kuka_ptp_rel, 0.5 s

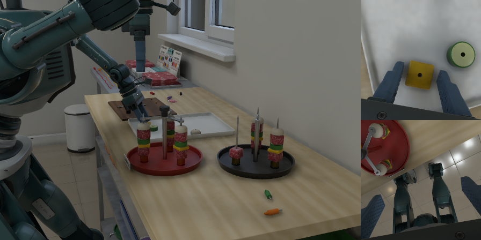R joints 117 29 -84 110 -62 98 -95, 346 -69 333, 0 0 -100, 0 -100 0, 110. L joints 48 100 -86 121 -117 28 22, 346 431 23, 45 -10 -88, -22 -97 0, 48. Torso joints 385. Base. Camera 369 -1086 499, 7 95 -30, 100 -7 0

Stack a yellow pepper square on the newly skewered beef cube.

L: PTP_REL {A1 -0.16, A2 -0.40, A3 -0.31, A4 -0.34, A5 -0.65, A6 -0.36, A7 0.48}
L: GRIP(31.4)
